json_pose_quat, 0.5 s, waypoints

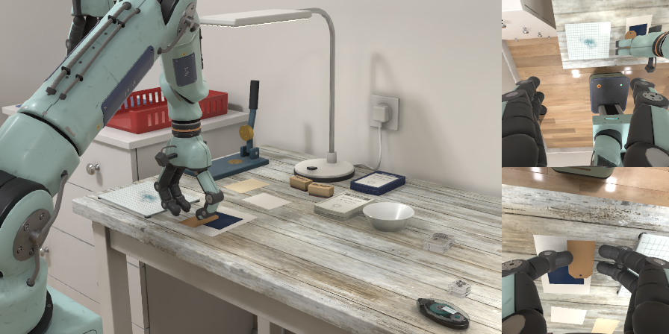R 611 71 18, 0 1 -100, -5 100 1, 39, tips 0 -31 159, 15 30 160, -15 30 160. L 551 279 312, 0 0 -100, 0 -100 0, 152, tips 0 92 177, 15 -91 178, -15 -91 178. Camera -270 -1012 538, 67 68 -29, 71 -71 -3
{"right": {"position": [0.611, 0.071, 0.018], "rotation": [0.002, -0.027, 1.000, 0.003], "gripper": 0.039, "thumb": [0.000, -0.031, 0.159], "index": [0.015, 0.030, 0.160], "middle": [-0.015, 0.030, 0.160]}, "left": {"position": [0.551, 0.279, 0.312], "rotation": [0.000, -1.000, 0.000, 0.000], "gripper": 0.152, "thumb": [0.000, 0.092, 0.177], "index": [0.015, -0.091, 0.178], "middle": [-0.015, -0.091, 0.178]}}

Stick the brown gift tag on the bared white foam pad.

{"right": {"position": [0.619, 0.087, 0.017], "rotation": [0.002, -0.027, 1.000, 0.016], "gripper": 0.030, "thumb": [0.000, -0.028, 0.159], "index": [0.015, 0.025, 0.160], "middle": [-0.015, 0.025, 0.160]}, "left": {"position": [0.551, 0.280, 0.312]}}
